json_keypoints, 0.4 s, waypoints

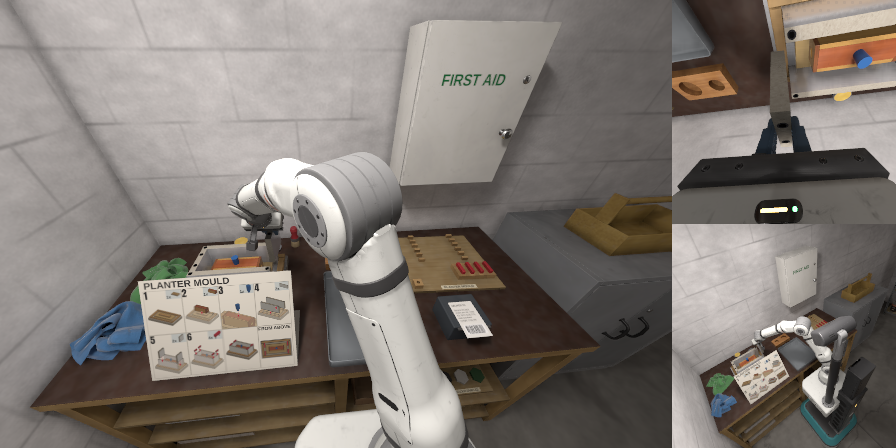R 620 306 244, 56 -4 -83, 6 100 -1, 19. Base. Head -5 36. Camera 11 143 704, 81 -7 -59, -9 -100 0
{"arm": {"points": [553.3, 311.0, 343.2, 619.3, 287.1, 244.0, 621.6, 325.6, 243.8]}, "base": [0.0, 0.0, 0.000], "head": [-0.086, 0.627]}

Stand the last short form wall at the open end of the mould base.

{"arm": {"points": [551.7, 330.1, 333.2, 619.1, 320.4, 233.9, 619.1, 340.4, 233.9]}}
